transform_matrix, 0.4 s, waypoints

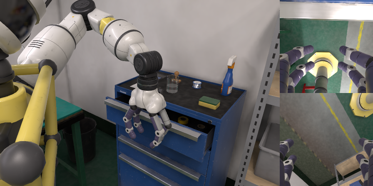R 451 -753 448, 0 0 -100, 0 100 0, 202, tips 29 -117 235, 29 116 235, -29 116 235, -29 -116 235. L 506 288 127, 1 0 -100, 57 -82 0, 80, tips 29 53 234, 29 -53 234, -29 -53 234, -29 53 234. Camera 231 -465 688, 28 87 -40, 95 -30 1
right matrix: -1.000 0.000 0.000 0.451 0.000 1.000 0.000 -0.753 0.000 0.000 -1.000 0.448; gripper: 0.202; thumb: 0.029 -0.117 0.235; index: 0.029 0.116 0.235; middle: -0.029 0.116 0.235; ring: -0.029 -0.116 0.235
left matrix: 0.820 0.573 0.013 0.506 0.573 -0.820 0.004 0.288 0.013 0.004 -1.000 0.127; gripper: 0.080; thumb: 0.029 0.053 0.234; index: 0.029 -0.053 0.234; middle: -0.029 -0.053 0.234; ring: -0.029 0.053 0.234

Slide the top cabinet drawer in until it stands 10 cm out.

left matrix: 0.821 0.571 0.001 0.482 0.571 -0.821 -0.001 0.272 0.001 0.001 -1.000 0.172; gripper: 0.107; thumb: 0.029 0.065 0.234; index: 0.029 -0.065 0.234; middle: -0.029 -0.065 0.234; ring: -0.029 0.065 0.234
